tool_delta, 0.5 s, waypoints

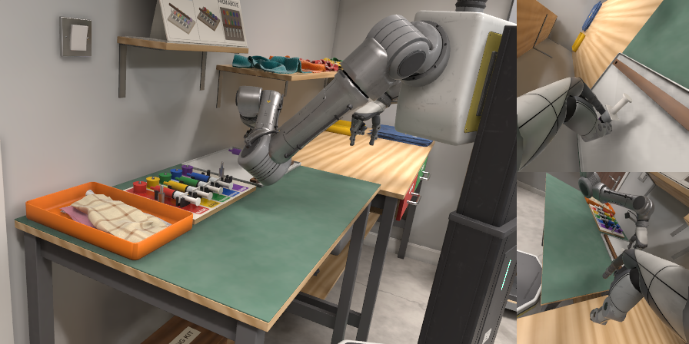R 402 305 1483, 0 100 -1, -92 0 -40, 47, tips 12 8 134, 16 94 136, 7 47 81, -11 43 71. L 9 381 1452, -24 96 14, -49 0 -87, 8, tips 16 -33 134, 17 -66 135, 7 -49 68, -11 -47 60. Base. Camera 434, 3 29 96, 99 -11 0

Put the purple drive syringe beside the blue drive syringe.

R500500500500500500500t500500500i500499500m500500500r500500500 L517655449499501496492t501486496i502513496m500500500r500501500 B500500500
